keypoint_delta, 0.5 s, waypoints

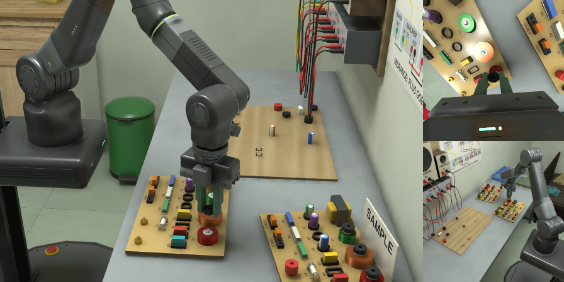R 2 655 972, -1 100 1, 89 1 -46, 24. Base. Camera 735, 0 46 89, 100 -1 0

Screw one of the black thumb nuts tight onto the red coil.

R498521482505500497496500505 B500500500
